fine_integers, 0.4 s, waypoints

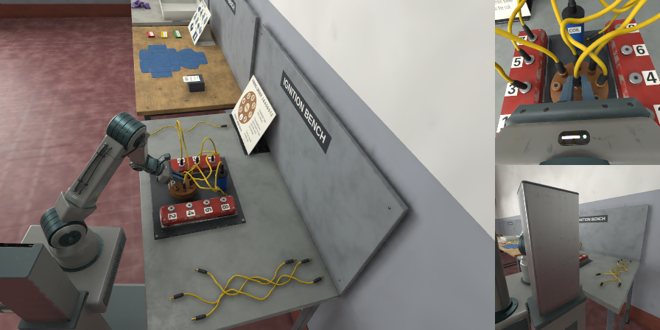R 458 -323 124, 18 -73 -66, -97 -24 -1, 14. Base. Camera -518 -511 1210, 70 -8 -71, -3 -100 9
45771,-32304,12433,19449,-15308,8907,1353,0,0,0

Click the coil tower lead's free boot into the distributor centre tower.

45742,-32194,12528,19509,-15344,8826,4149,-3,-4,1
